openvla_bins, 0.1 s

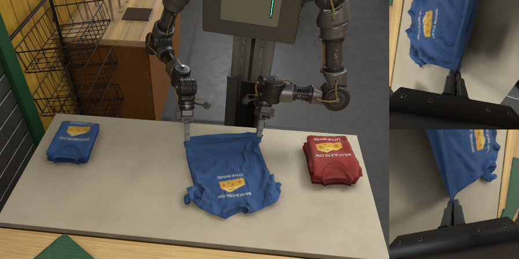R -30 34 1602, 2 99 14, 5 14 -99, 3. L 268 18 1614, -13 97 19, -6 -19 98, 3. Base. Camera 1205, 0 -72 -69

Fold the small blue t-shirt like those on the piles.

127 128 137 128 128 128 0 127 128 137 129 128 125 2 128 128 128
